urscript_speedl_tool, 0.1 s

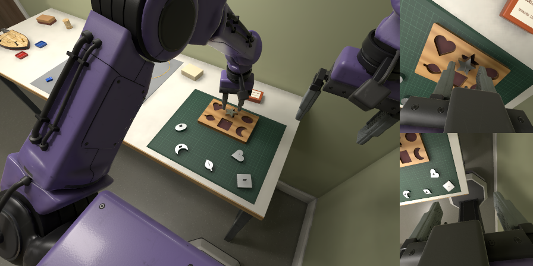R 234 284 221, 0 100 0, 87 0 -50, 94. L 108 506 465, 0 100 0, 99 0 -15, 40. Camera 564, 0 82 57, 100 0 0

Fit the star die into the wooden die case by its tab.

speedl(in_tool([0.000, 0.000, 0.000, 0.00, 0.00, 0.00]), a=5) # right
rq_move(0) # right
speedl(in_tool([0.001, 0.000, 0.022, 0.00, 0.00, 0.00]), a=5) # left
rq_move(146) # left
